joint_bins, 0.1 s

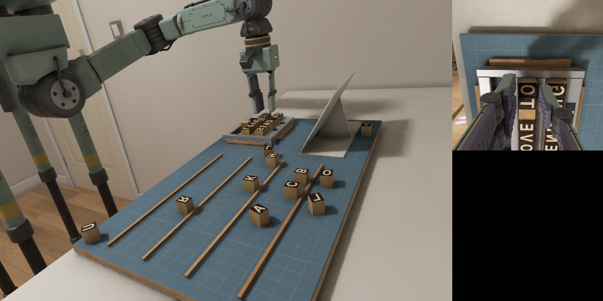R joints -80 105 85 99 -105 -92 -100, 669 250 75, 0 0 -100, 99 -17 0, 25. Torso joints 583. Base. Camera 893 -506 295, -40 83 -39, 92 36 -16

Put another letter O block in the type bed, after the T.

128 129 126 127 127 126 128 64 128 128 128 128
